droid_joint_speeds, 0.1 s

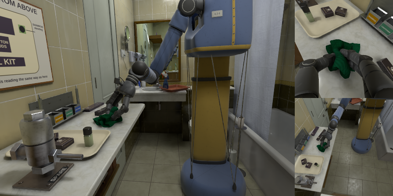R joints -6 29 10 108 -5 -75 135, 687 -649 31, 45 -47 -76, -66 -75 6, 11, tips 0 -29 174, 15 -3 175, -15 13 174. Torso joints 941. Base. Camera 1367 -397 254, -97 -12 -21, -11 99 -4

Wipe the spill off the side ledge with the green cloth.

[-0.18, -0.11, 0.32, 0.12, -0.27, 0.00, 0.10, 1.00, 0.000, 0.000, 0.000, 0.000, 0.000, 0.000, 0.000, 0.000, 0.000, -0.002, 0.001, 0.000, 0.01]
